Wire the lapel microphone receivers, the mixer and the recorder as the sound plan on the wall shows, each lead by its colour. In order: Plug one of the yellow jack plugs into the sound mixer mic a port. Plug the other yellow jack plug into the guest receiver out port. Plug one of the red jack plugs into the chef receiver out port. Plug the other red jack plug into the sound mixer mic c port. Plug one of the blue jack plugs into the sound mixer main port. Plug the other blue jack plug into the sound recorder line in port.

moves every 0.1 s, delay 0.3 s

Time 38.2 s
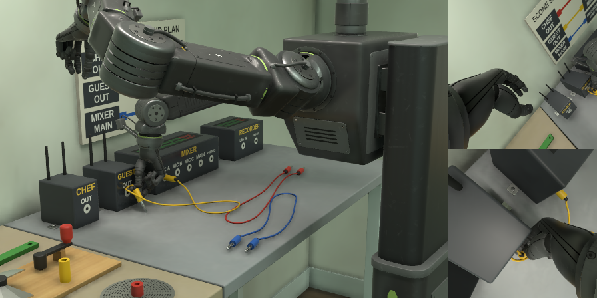C514 R447621631459574447540567562000t505546598i516529598m506548606r491536547l481535543e526555661 L428541586488598513566518427025t513479604i520442606m505442605r491466555l482467550e470525495

Rt512523486i498495497m496477487l501500500
Rt512523485m497478488
Rt510513492i501502500m497484490r500500501l501500501
Rt507492502i504517505m499498496r500498505l501498505
Rt505477505i505526506m500509498r500497506l500499505
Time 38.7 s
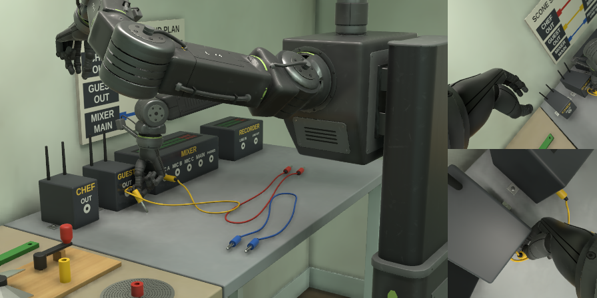C514 R447621631459574447540567562000t505546599i516530600m507548607r491536547l481535543e526555661 L428541586488598513566517427025t513479604i520442606m505442605r491466555l482467550e470525495

Rt504476506m499510499r500498506l501498506
Rt504481505i501515502r500499504l500499503
Ri499507500m499504500r500500502l500499502
Rt502497500r500500501l500500501
Rr500500501
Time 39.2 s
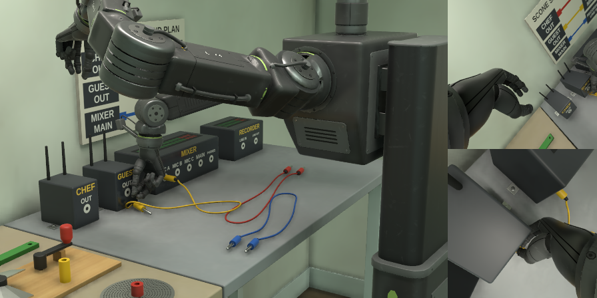C514 R447621631459574447540567562011t510530603i521551605m507554605r491534553l482534548e526555661 L428541586488598513566517427025t513479604i520442606m505442605r491466555l482467550e470525495

hold
R503499500
R507496500
R513492501
R521487501
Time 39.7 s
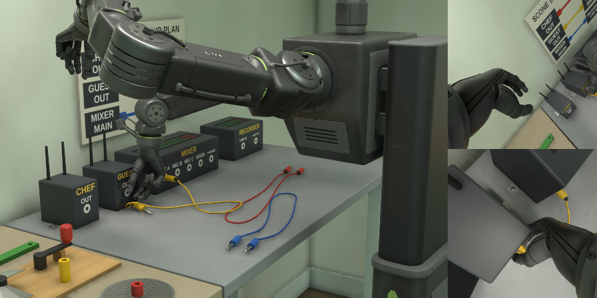C514 R447621631459574447540567562025t513521604i520558605m506558605r492534555l482533550e526555661 L428541586488598513566517427025t513479604i520442606m505442605r491466555l482467550e470525495

R526484502e511483524
R525485501e510480521
R520488501e506482514
R513492500
R507496500
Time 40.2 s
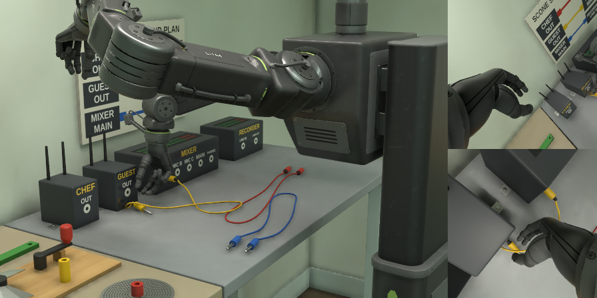C514 R453617631459574447540567563025t513521604i520558605m506558605r492534555l482533550e529553666 L428541586488598513566517427025t513479604i520442606m505442605r491466555l482467550e470525495

hold
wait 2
R502500499502497499500t500503500i500498500m500497500
R503502497505492497500t500505500i500496500m500495500
R504506493510485496500i500496500e489494483
R506510490514478494500t500501500i499500500m499500500e487498478
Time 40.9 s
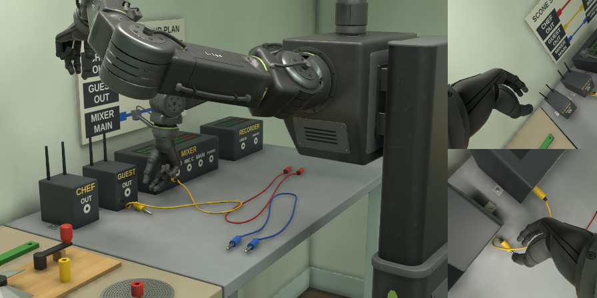C514 R457615631459574447540567563025t513521604i520558605m506558605r492534555l482533550e531548671 L428541586488598513566517427025t513479604i520442606m505442605r491466555l482467550e470525495

R506513488519472494500t501510497i499495499m499495498r500500499l500500499e487508475
R506516488521469495500t500501500i500498500m500499500r500501500l501500500e487517474
R505518490523468497500t500507498i500497499m500496499r500500499e489517475
R503518493522468499500t501514495i499493498m500493498r500500498l500500498
R502517495520471501500t499497501i500501501m500501501r500500501l499500500
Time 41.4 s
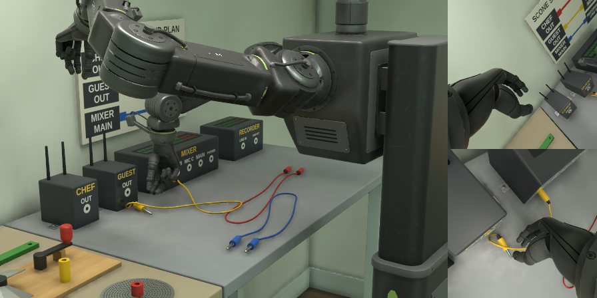C514 R458618629475583450529556578015t513526604i519555605m505554605r492534555l482533550e527547665 L428541586488598513566517427025t513479604i520442606m505442605r491466555l482467550e470525495

R502515497517476502500i501502501r500500501l500500501e494509486
R501511498513482502500e498509491
R501508499509488502500t500495501
R501504500505493501500
R502502500
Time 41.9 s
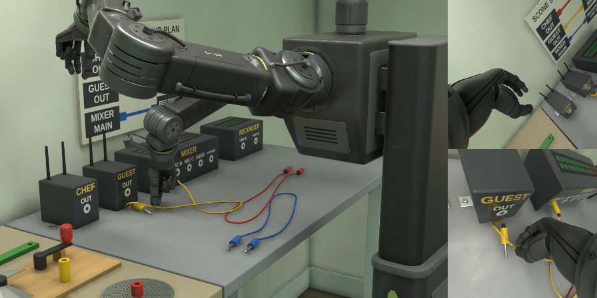C514 R460625626494595469494530595007t513531603i519551605m505551605r492534555l482533550e524552657 L428541586488598513566517427025t513479604i520442606m505442605r491466555l482467550e470525495

hold
hold
hold
Rt500502500i500498500m500497500
Rt500504500i500496500m500495500
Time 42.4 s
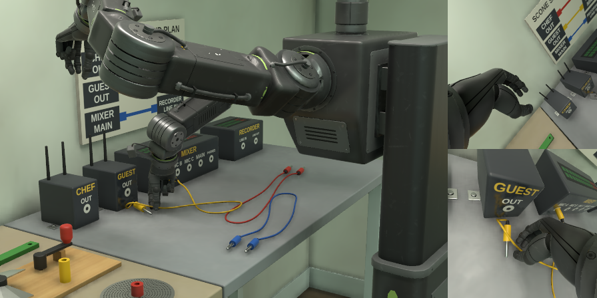C514 R460627626496597476483523596014t512526604i520553605m505552605r492534556l482533550e524554656 L428541586488598513566517427025t513479604i520442606m505442605r491466555l482467550e470525495

Ri500496500m500495500
Rt500504500i500496500m500495500
Rt500504500i500495500m500495500
Rm500495500
Rt500504500i500495500m500494500
Rt500505500i500495500m500494500
Rt500507500i499494499m500494499
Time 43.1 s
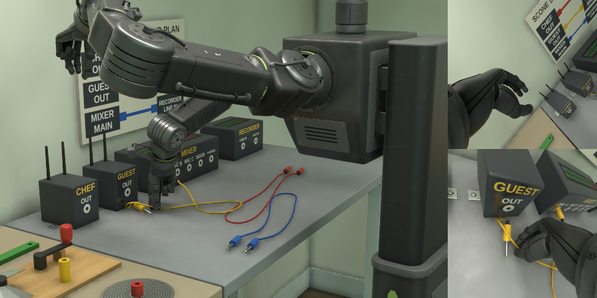C514 R460628626496597476483523596003t513531604i520547605m505546606r492534556l482533550e524554656 L428541586488598513566517427025t513479604i520442606m505442605r491466555l482467550e470525495

Rt500503499i499494498
Rt500510497m499493497l500500499
Rt501516495i498493498m499491496r500500498l500500498
Rt501520493i497493497m498490494
Rr500500497l501500498
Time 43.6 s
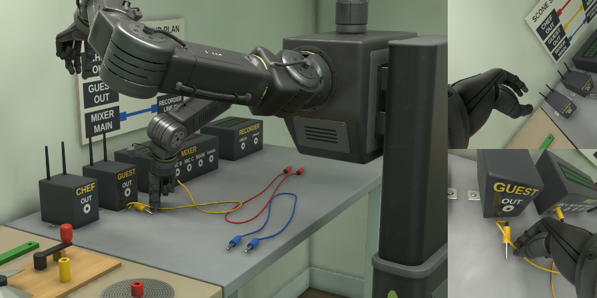C514 R460627626496597476483523596000t513530606i521542606m506542607r492534556l482533550e524554656 L428541586488598513566517427025t513479604i520442606m505442605r491466555l482467550e470525495

R501499500l501500498
R501495499498499500500m498490495r500500498
R501490497495498499500r500500498l500500498
R500485491489497498500r500500498l500500498
R498482483484495497500r500500498
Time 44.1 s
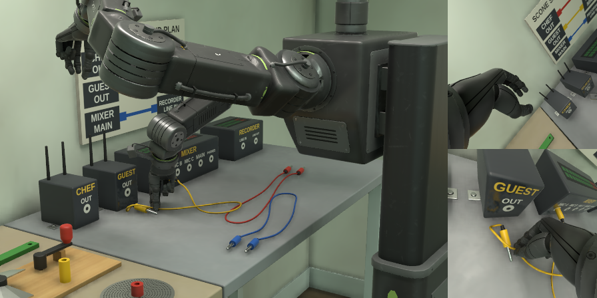C514 R460628626496597476483523596000t512531606i519540605m506542607r492534553l483533548e524554656 L428541586488598513566517427025t513479604i520442606m505442605r491466555l482467550e470525495

R497484474482494496500r500500498l500501498
R496489467481494495500r500500498
R498494461483495495500r500501498
R501498460484495496500l500501499
R507500459487496497500
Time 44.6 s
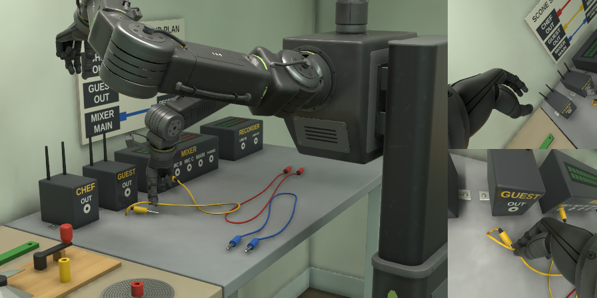C514 R459623622500593463479536591000t512531606i519540605m507541607r492533550l482533545e524553658 L428541586488598513566517427025t513479604i520442606m505442605r491466555l482467550e470525495

R513501461489497498500r500501499l500501499e497507491
R520502463492498498500
R525503465
R528504468497499499500r499501499
R530504470
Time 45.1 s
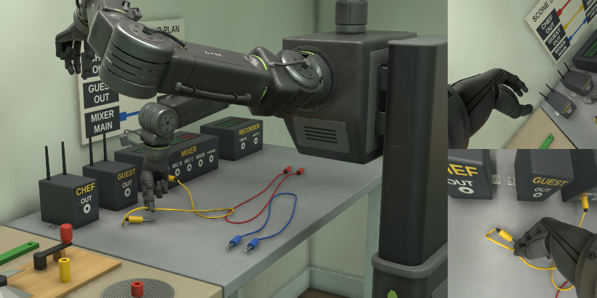C514 R459621606507583445476555580000t512530606i519540605m507541607r492535548l482535543e523557654 L428541586488598513566517427025t513479604i520442606m505442605r491466555l482467550e470525495

R528504474
R524503479
R518502485
R513501489
hold
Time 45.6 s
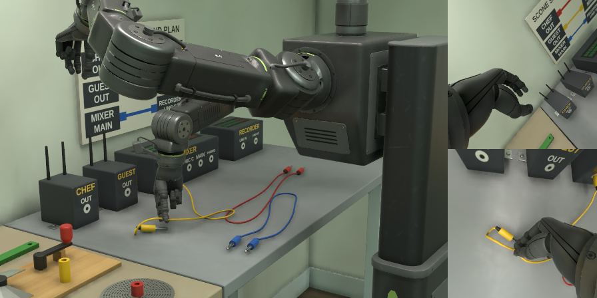C514 R469623592509581442476559577000t512530606i519540605m507541607r491536547l482535543e523559653 L428541586488598513566517427025t513479604i520442606m505442605r491466555l482467550e470525495

R505500497
hold
hold
hold
hold
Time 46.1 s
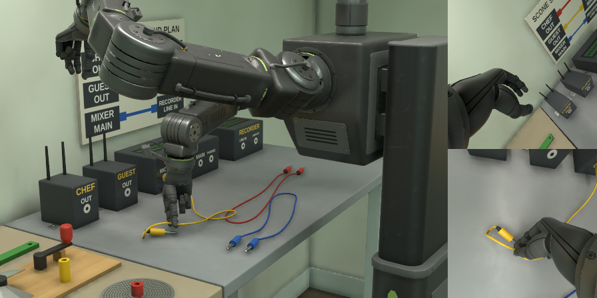C514 R474624588509581441476559577000t512530606i519540605m507541607r491536547l482535543e523560652 L428541586488598513566517427025t513479604i520442606m505442605r491466555l482467550e470525495

hold
hold
R502500498501499501500
R504500495503498502500
R507501490505496504500
R511502485507494506500e497505487
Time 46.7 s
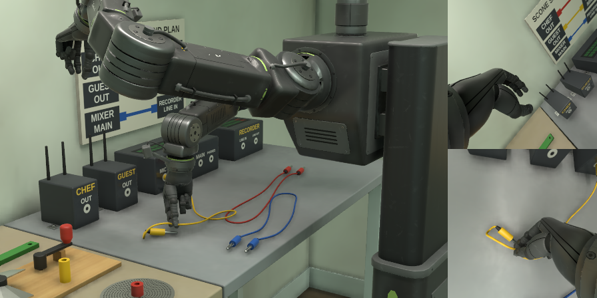C514 R474624588509580441476559577000t512531606i519540605m507541607r491536547l482535543e523560652 L428541586488598513566517427025t513479604i520442606m505442605r491466555l482467550e470525495

R515502482508492508500e498505488
R518502483508491509500
R520501484507490509500
R521501487506490508500
R520501490505491506500
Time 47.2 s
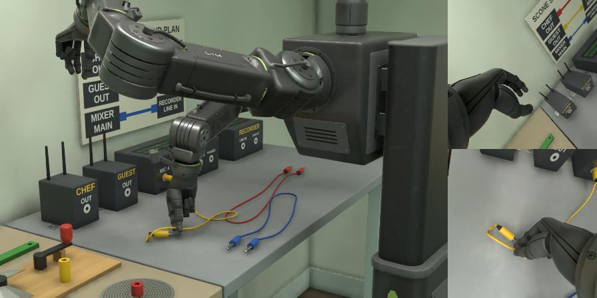C514 R477625583508585449467551580000t512531606i519540605m507541607r491536547l482535543e522560649 L428541586488598513566517427025t513479604i520442606m505442605r491466555l482467550e470525495

R518500492504492505500e497493496
R514500494503493504500
R510500496
hold
R504499500
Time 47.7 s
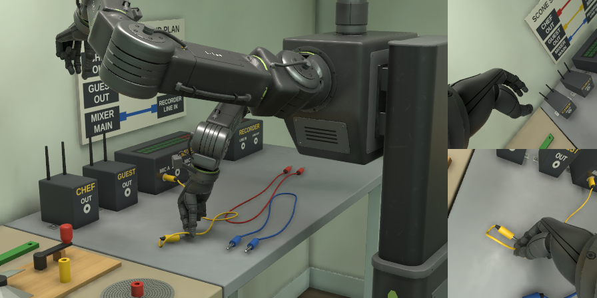C514 R484626579505590456453541578000t513531606i519540605m507541607r491536547l482535543e522560647 L428541586488598513566517427025t513479604i520442606m505442605r491466555l482467550e470525495

hold
hold
R501499500
hold
Rt501518494m497491495
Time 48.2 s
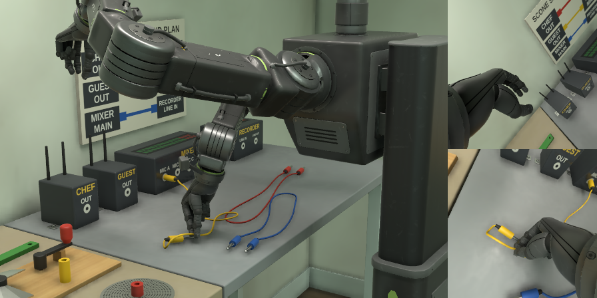C514 R485626578505590457450539577000t513531606i519540605m507541607r491536547l482535543e521558647 L428541586488598513566517427025t513479604i520442606m505442605r491466555l482467550e470525495

Rt501512496i500500499m498497497r500500501l500500501
Rt501500498i501510501m500508498r501499505l501498504
Rt500491499i501515501m502517500
Rt500488499i501517500m501517499r500499507l501498505
Ri499515498m501514499
Rt500495500i499508499m501509499r500499503l500500503
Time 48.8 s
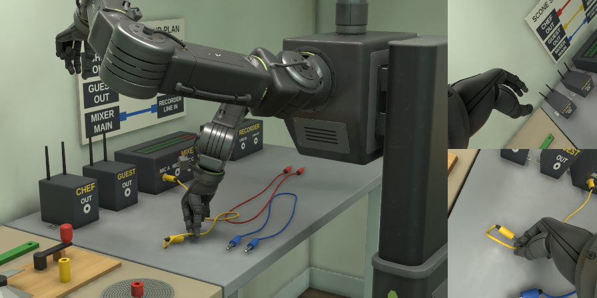C514 R485626578505590457450539577000t513532605i520544606m505545606r492535550l482534545e521558647 L428541586488598513566517427025t513479604i520442606m505442605r491466555l482467550e470525495

Rt500499500m501507500
R501500501i500503501
R501496502m500503501
R502490504e499490504
R503480509500499500500i501502501m500500501e498479507
